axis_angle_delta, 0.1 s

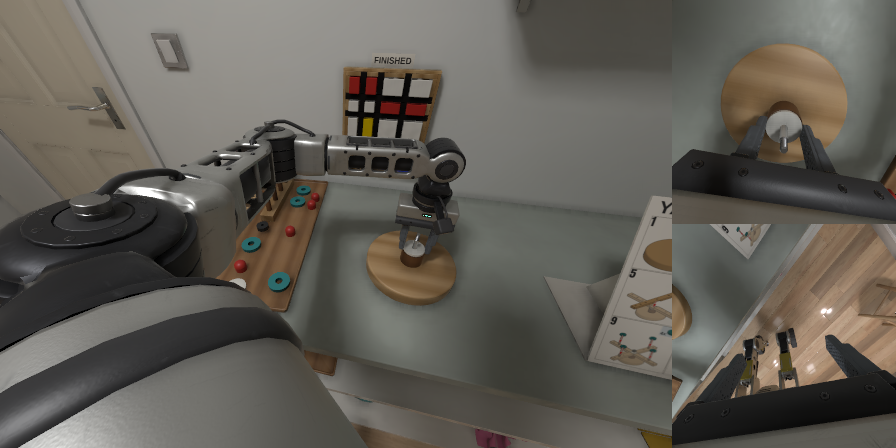R 363 -178 269, 0 0 -100, 0 -100 0, 110. L 476 229 81, 0 0 -100, -55 83 0, 47. Base. Head 49 41. Camera 95 64 475, 49 57 -66, 76 -65 0

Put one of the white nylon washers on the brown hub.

left position: 0.0 0.0 0.0; rotation: 0.57 0.73 0.36 0.1; gripper: 6.2
base: 0.0 0.0 0.0
